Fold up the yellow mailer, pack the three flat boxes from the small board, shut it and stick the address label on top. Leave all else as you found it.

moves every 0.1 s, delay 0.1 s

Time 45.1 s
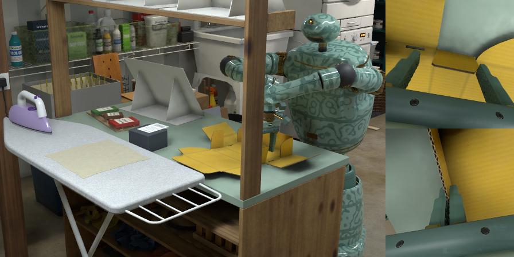C518 R584689790511599487423500436003e542629860 L567686744494600494422491438086e640615755

L520489517504500496500
L522493519505500495492
L523498519505500494500
L521503517505500494500
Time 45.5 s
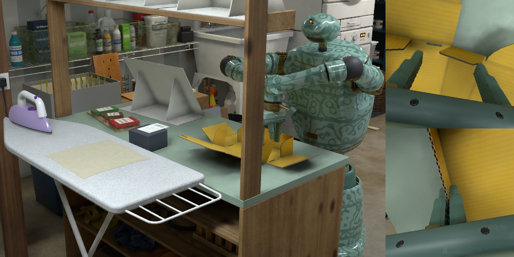C518 R584689790511599487423500436003e542629860 L574679749496600496422494438078e647608753

L514506511
hold
hold
hold
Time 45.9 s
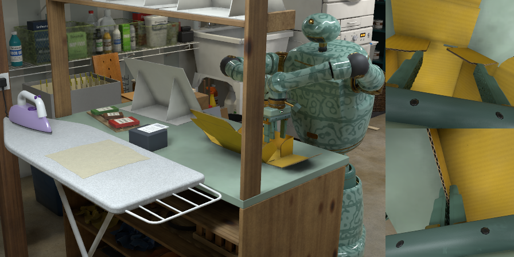C518 R584689790511599487423500436003e542629860 L579677753498600498422498438077e650606752

L501501501502500498500
L498495498501499499503
L490488491499499501500
L484486484499499502500
